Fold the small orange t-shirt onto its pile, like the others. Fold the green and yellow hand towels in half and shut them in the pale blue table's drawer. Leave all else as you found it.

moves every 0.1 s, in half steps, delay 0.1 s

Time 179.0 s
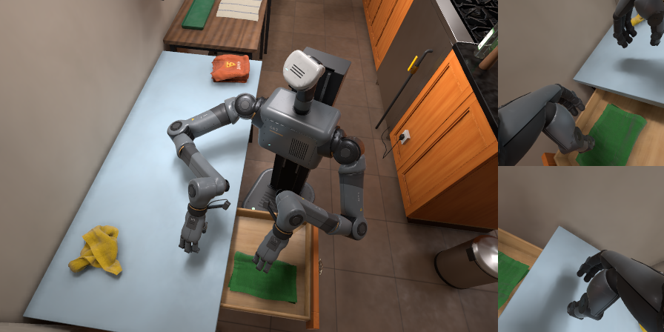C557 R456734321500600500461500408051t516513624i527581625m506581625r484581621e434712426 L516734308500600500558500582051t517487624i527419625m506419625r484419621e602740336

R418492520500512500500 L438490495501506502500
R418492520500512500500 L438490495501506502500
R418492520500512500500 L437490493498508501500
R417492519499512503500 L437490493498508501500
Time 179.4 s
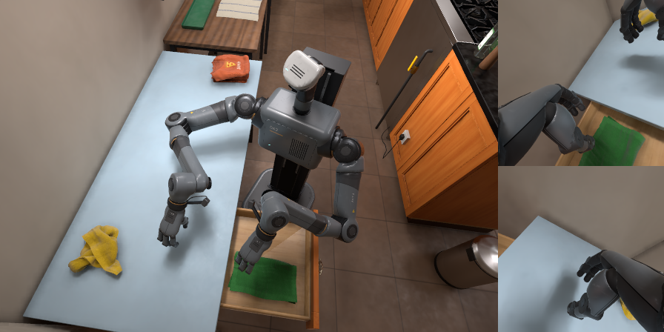C557 R438733326501600500452501412051t516513624i527581625m506581625r484581621e431708434 L502732306500600500562500579051t517487624i527419625m506419625r484419621e591736333

R417492519499512503500 L438490495501506502500
R418494520500512500500 L438490495501506502500
R418492520500512500500 L438490495498506501500
R418492520500512500500 L439490494498506501500
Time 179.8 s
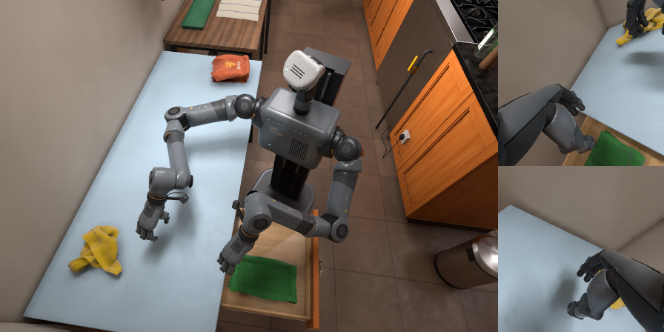C557 R420731330500600500445500417051t516513624i527581625m506581625r484581621e430706439 L488730305500600500566500575051t517487624i527419625m506419625r484419621e580730331

R417492519500512500500 L438490495501506502500
R417492519500514500500e497486510 L437490493501506502500
R417492519501514502500e498484505 L437490493498506501500
R418492520501512502500 L438490495498506501500
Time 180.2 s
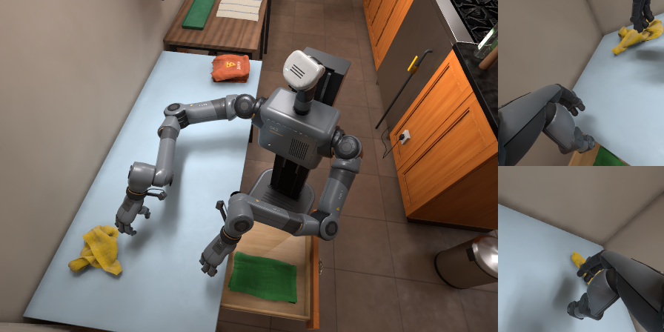C557 R401729334500600500437500423051t516513624i527581625m506581625r484581621e429704441 L474728304500600500569500572051t517487624i527419625m506419625r484419621e569724332

R420492520500512500500 L438490495501506502500
R418490520498512501500 L438490495501508502500
R417492519499512503500 L439490494498508501500
R417492519501512502500 L438490495498506501500e460450508
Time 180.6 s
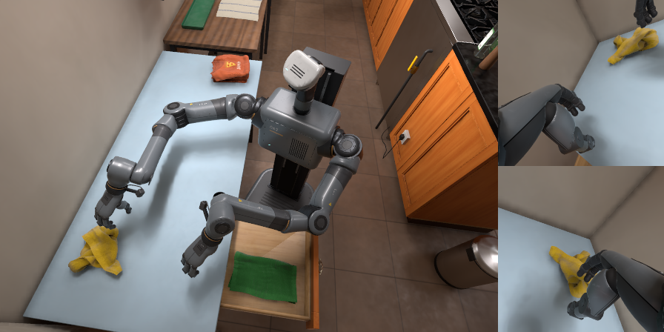C557 R383728339500600500430500429051t516513624i527581625m506581625r484581621e429702440 L460725303501600500573499568051t517487624i527419625m506419625r484419621e559716334

R420492520500512500500 L437490493499506503500e462442507
R425492517500512500500 L443490493499506503500e458450515
R454494510 L466494496
R484498504 L488496498
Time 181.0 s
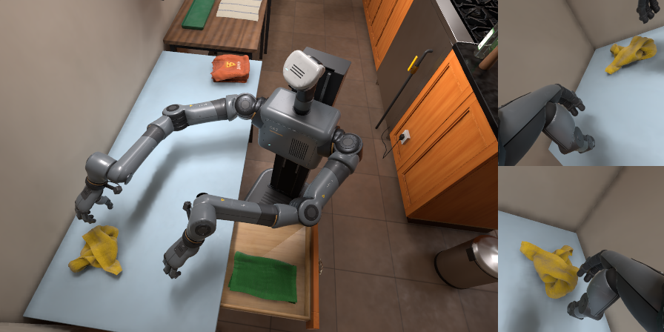C557 R368726342501600500425501434051t516513624i527581625m506581625r484581621e430701435 L448724302500600500576500565051t517487624i527419625m506419625r484419621e551706337

hold
hold
hold
hold
